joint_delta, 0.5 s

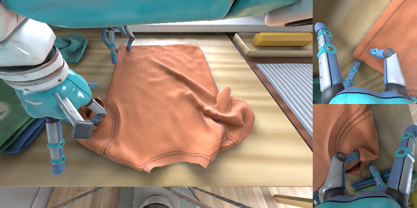R joints 67 -8 -78 83 58 -83 12, 257 162 17, 0 15 -99, -1 99 15, 36, tips 0 -25 123, 95 0 109, 0 25 123, -93 0 111. L joints 81 28 -94 63 -84 64 -41, 548 130 13, 0 -5 -100, 0 -100 5, 34, tips 0 24 123, 93 0 112, 0 -24 123, -96 0 109. Torso joints 399. Base. Head 0 56. Camera 148 0 239, 56 0 -83, 0 -100 0

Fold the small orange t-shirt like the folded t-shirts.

R497506498508498501503467t500517492i498500502m500476488r501500501 L498496500496501499500466t500470482i496500503m500539473r506500505
